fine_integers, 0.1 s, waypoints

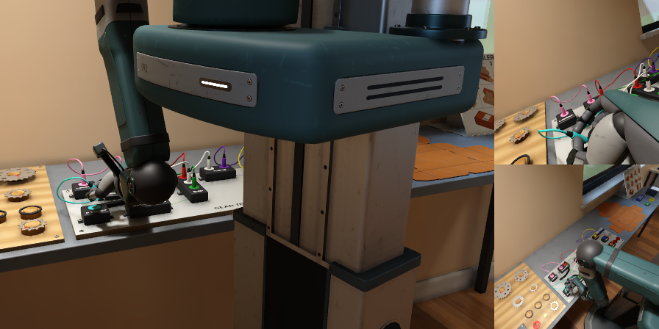R 63 -458 68, 51 -71 -48, -79 -61 5, 0, tips 13 37 105, 19 54 108, 6 46 63. Base. Camera 397 457 426, -59 -75 -31, -79 62 2
6320,-45790,6765,21209,-10064,12161,0,1301,3749,10510,1914,5398,10778,631,4563,6260,0,0,0

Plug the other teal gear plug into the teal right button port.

5819,-47546,9200,21639,-8117,10401,24,1501,4249,10310,2114,4398,10078,633,4519,6203,78,0,4
